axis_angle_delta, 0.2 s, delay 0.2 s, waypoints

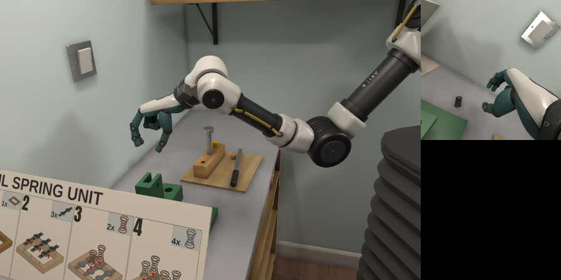R 617 -325 188, 28 -1 -96, 85 -46 25, 36, tips 15 21 125, 24 72 125, 6 72 125, -10 41 66, -22 39 60. Base. Camera 609 401 518, -17 -89 -42, -98 21 -4

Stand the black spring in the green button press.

position: -0.2 0.1 -1.6; rotation: -0.44 -0.14 0.89 18.7; gripper: 3.5; thumb: 0.0 0.0 0.0; index: 0.0 0.0 0.0; middle: 0.0 -0.1 0.0; ring: 0.0 0.0 0.0; little: 0.1 0.0 -0.1
base: 0.0 0.0 0.0
